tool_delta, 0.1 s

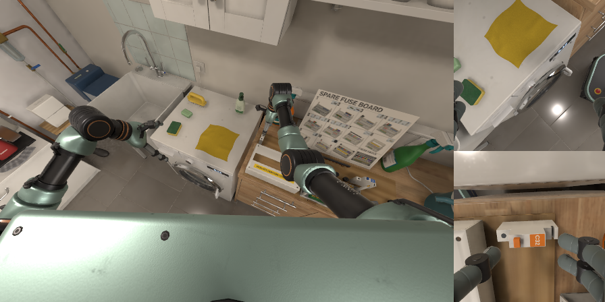R 212 647 500, 0 100 0, 42 0 91, 57, tips 0 -38 146, 12 37 146, -12 37 146. L -259 503 325, 33 88 34, 29 25 -92, 126, tips 0 75 145, 12 -74 147, -12 -74 147. Base. Camera 760, 0 87 49, 100 0 0

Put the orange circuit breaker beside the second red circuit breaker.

R500498525500500501501t500500500i500500500m500501500 L499499500500500500500 B500500500
